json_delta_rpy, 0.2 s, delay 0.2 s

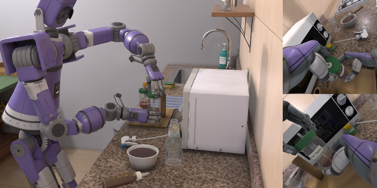R 472 159 60, 59 78 -21, 80 -60 1, 48, tips 15 12 124, 21 73 125, 3 75 125, -13 77 121. L 466 158 158, -1 1 -100, -63 77 1, 56, tips 15 -11 124, 21 -81 126, 4 -81 125, -12 -75 122. Base. Camera 763 -1443 646, -21 93 -29, 98 21 -1

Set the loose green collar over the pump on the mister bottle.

{"right": {"grip": 0.34}, "left": {"position": {"x": 0.3, "y": 0.5, "z": -0.6}, "rotation": {"roll": 0.2, "pitch": 0.0, "yaw": -20.6}, "grip": 0.42}}
